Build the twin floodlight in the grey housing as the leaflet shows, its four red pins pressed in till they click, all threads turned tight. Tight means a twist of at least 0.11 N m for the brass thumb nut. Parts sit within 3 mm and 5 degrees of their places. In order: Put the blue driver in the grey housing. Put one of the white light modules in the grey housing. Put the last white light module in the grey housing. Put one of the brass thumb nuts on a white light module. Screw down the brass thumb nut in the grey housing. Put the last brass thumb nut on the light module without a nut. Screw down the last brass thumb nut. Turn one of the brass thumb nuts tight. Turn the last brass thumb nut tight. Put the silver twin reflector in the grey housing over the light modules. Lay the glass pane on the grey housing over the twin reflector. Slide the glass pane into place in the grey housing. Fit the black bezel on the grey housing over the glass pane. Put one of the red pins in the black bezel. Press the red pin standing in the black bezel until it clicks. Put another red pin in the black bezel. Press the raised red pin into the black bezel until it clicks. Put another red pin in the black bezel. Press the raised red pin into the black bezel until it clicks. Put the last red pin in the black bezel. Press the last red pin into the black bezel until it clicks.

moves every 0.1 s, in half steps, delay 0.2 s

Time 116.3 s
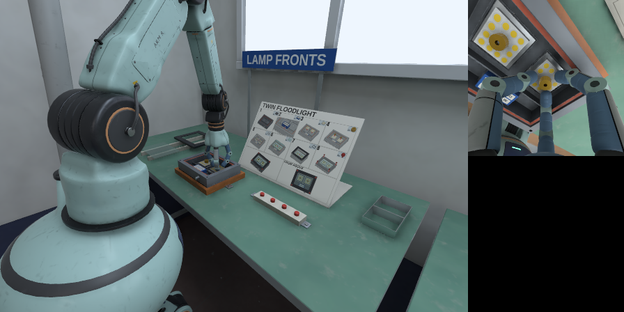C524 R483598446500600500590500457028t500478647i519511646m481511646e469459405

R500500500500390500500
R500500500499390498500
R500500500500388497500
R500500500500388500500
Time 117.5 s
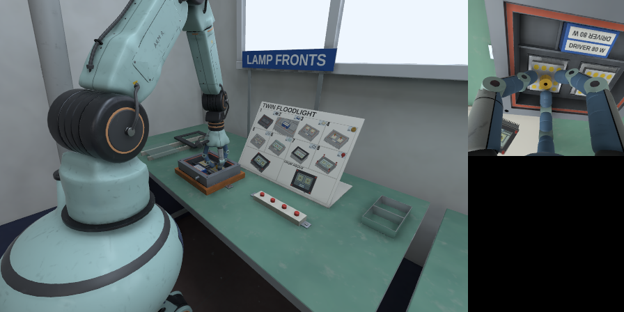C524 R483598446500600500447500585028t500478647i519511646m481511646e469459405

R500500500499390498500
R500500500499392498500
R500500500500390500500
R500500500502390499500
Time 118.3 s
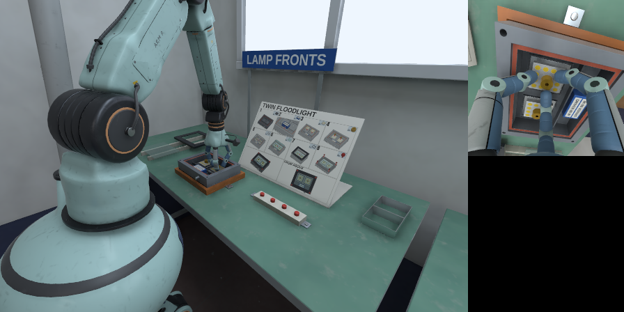C524 R483598446500600500420500439028t500478647i519511646m481511646e469459405

R500510500
hold
hold
Ri502500501
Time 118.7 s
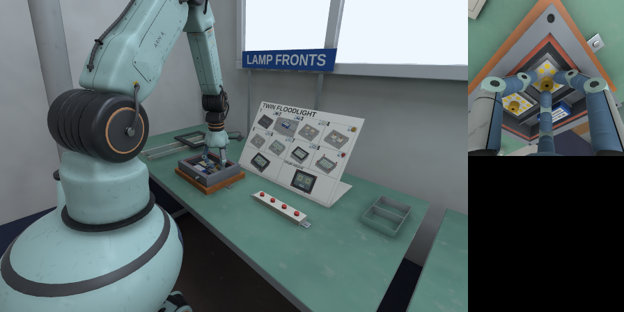C524 R483598446500600500450500413027t500478646i518511646m481511646e469460406

Rm500500501
Ri503500501
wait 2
R502502499m499500501
R502498499i503501502
Ri504501501
Ri503501501
Rm500500499
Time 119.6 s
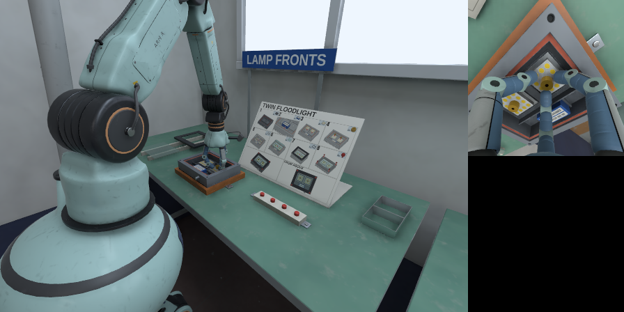C524 R483598446500600500450500413028t500478646i519511647m481511647e469460405

Rt500505500i496498500m506497499
Ri495498500
Rt500505500i495497500
Rt500505500i495497499m504498500
Rt500505500i495497499m504498500
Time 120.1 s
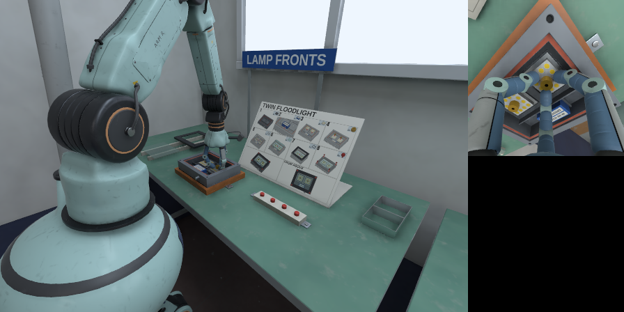C524 R483598446500600500450500414021t500482647i517510647m484509647e469460405

Rt500505500i497499500m499500500
Rt500503498i495497497m505497497
Rt500509495i487493493m513493493
Rt500513492i482489488m519489489
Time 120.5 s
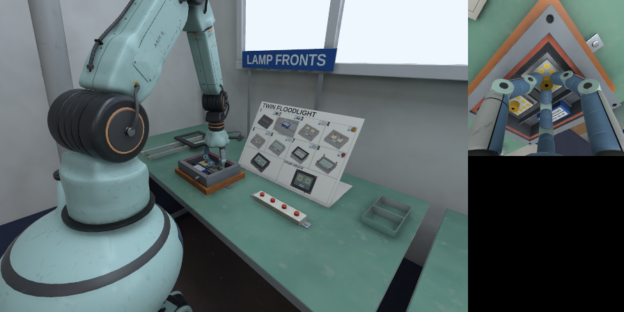C524 R483598446500600500450500414014t500486647i513508647m486508646e469460405

Ri483490489m517490489
Ri483490489
Ri482490489m517490489
R500498500500524500500t500513493m518490489
R500498500500568500500
R500500500500600500500i481490488
R500500500500608500500t500514492i480490487m519489488
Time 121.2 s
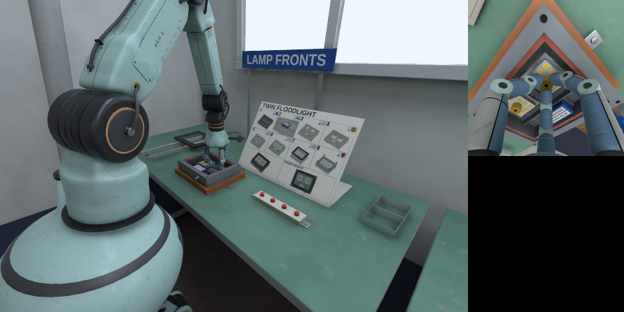C524 R483598446500600500431500428012t500487646i513507646m488508646e469460405

R500498500500610500500
R498498501501610502500
R498500501501610502500
R500500500500610500500
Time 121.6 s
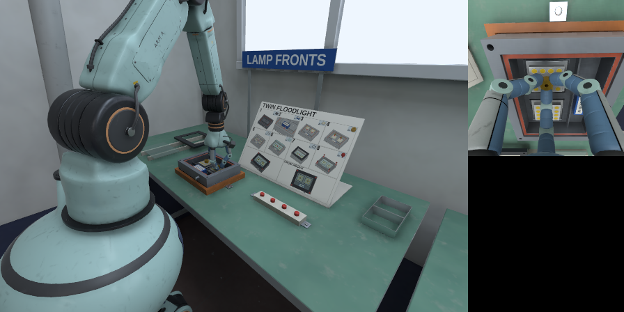C524 R483598446500600500400500491012t500487646i513506646m488508646e469460405

R500498500500608500500m517488488
R498498501501610502500
R500500503501610502500
R501500502500610503500
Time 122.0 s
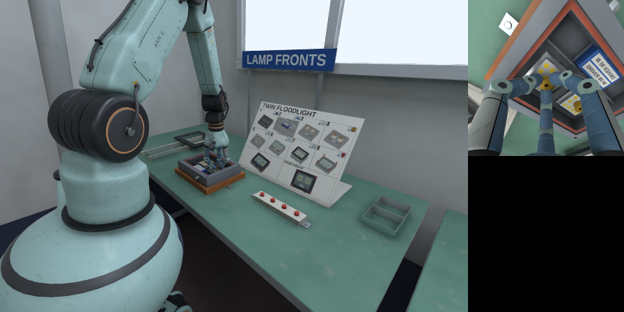C524 R483598446500600500433500574012t500486646i513506646m488507646e469460405

R501498502500610503500
R501498502500612500500
R501500502500610500500
R500500500501610502500
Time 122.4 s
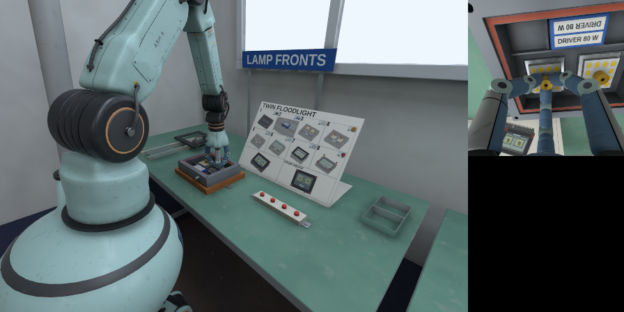C524 R483598446500600500510500600012t500486646i513506646m488507646e469460406

R500498500501610502500
R500500500500610500500
R500500500500610500500
R500498500501612502500
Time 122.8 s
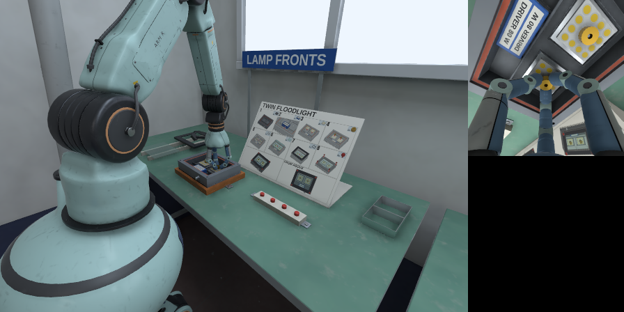C524 R483598446500600500579500561012t500486646i513506646m488507646e469460406

R500500500501610502500
R500500500500610500500
R500500500500610500500
R501500502501612502500
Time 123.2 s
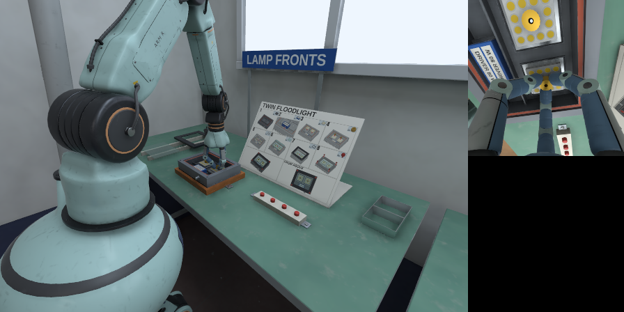C524 R483598446500600500598500482012t500486646i513506646m488507646e469460406

R501500502501610502500
R500500500500610500500t500515492i480491488m518489489
R500500500500610500500
R500500500501610502500
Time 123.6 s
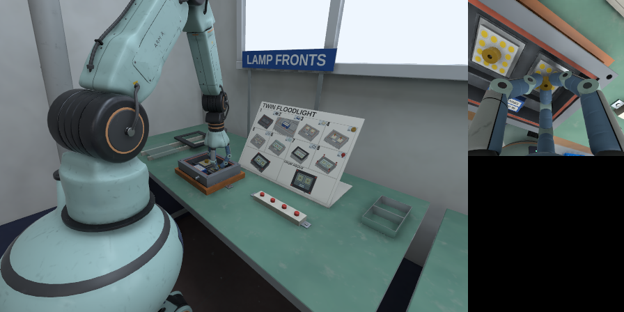C524 R483598446500600500553500415012t500486646i512506646m488507646e469460406

R500500500501586502500
R500500500500542500500
hold
hold
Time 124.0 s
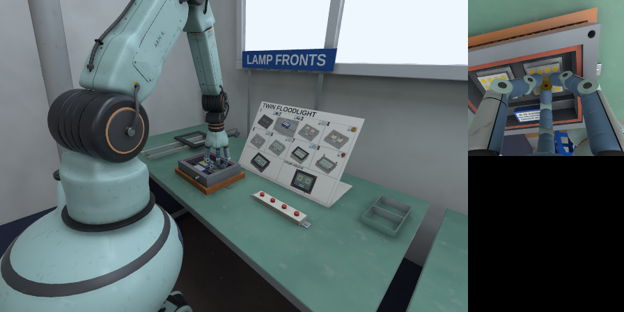C524 R483598446500600500497500400012t500486646i512506646m488507646e469460405

hold
Rt500508496i490495495m509494495
Rt500501500i499500500m501500500
Rt500498500i502501500m498501500
Rt500496500i503502500m497502500
Rt500494500i505503500m495503500
Rt500494500i506504500m494503500
Ri506504500m494503500
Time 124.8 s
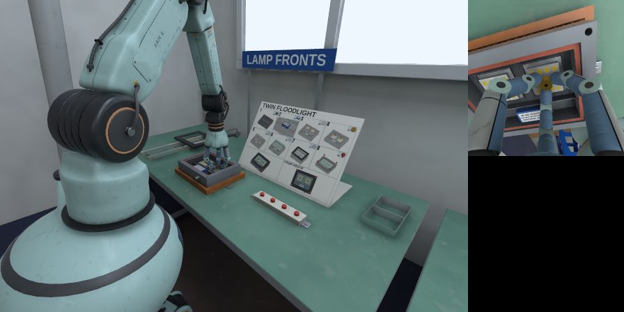C524 R483598446500600500496500400018t500483646i515508646m485508646e469460405

Rm495503501
R500500500500478500500i504503501m498501501
R500500500500436500500m500500501
R500500500500408500500i503502502
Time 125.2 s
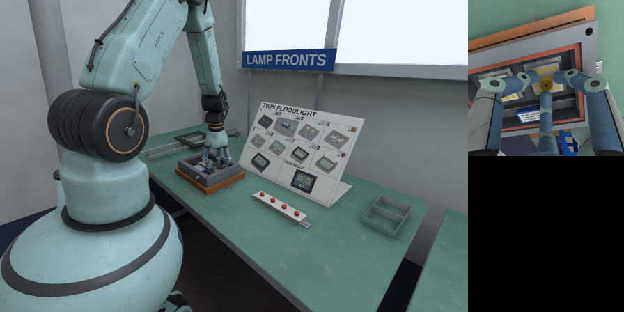C524 R483598446500600500499500400029t500478646i519511645m480512646e469460405

R500500500500398500500i499500501
R500500500499396498500i498499500m501500500
R501500502499396498500i498498499
R500500500500398500500i498499500
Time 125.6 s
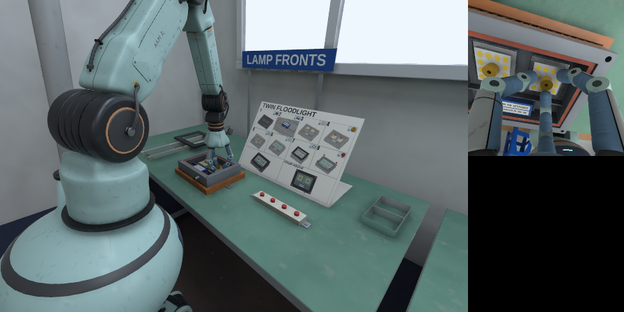C524 R483598446500600500562500421030t500478646i521513647m480511647e469460405

R500500500500396500500i499499500
R500500500500398500500
R500500500500396500500
R500500500500396500500
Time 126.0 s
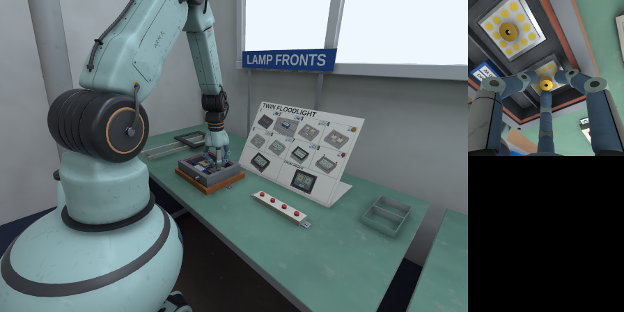C524 R483598446500600500597500477028t500478646i519511647m481511647e469460405

R502502499500398500500
R502502499500398500500
R500500500502396499500
R500500500500396497500
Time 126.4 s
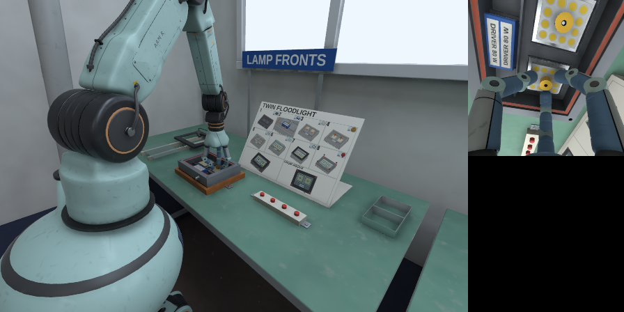C524 R483598446500600500580500560028t500478646i519511647m481511646e469460405

R500500500499396498500
R500500500500398500500
R500500500500398500500
R500500500499396498500
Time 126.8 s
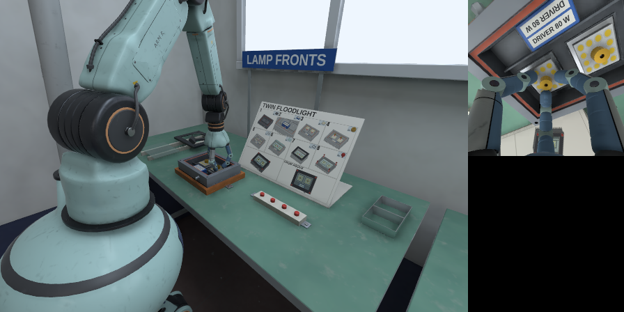C524 R483598446500600500515500599028t500478646i519511647m481511646e469460405

R500500503499396498500
R500500500500396500500
R500500500500398500500
R500500500502398499500
